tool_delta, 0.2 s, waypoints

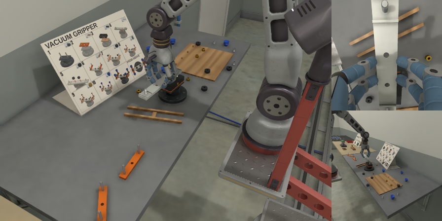R -16 615 896, -1 100 0, -81 0 58, 31, tips 18 -23 146, 18 23 146, -18 23 146, -18 -23 146. Base. Camera 750, 0 65 76, 100 0 0

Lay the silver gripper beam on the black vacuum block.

R444490499501499501485t500512496i500482494m500482494r500516495 B500500500
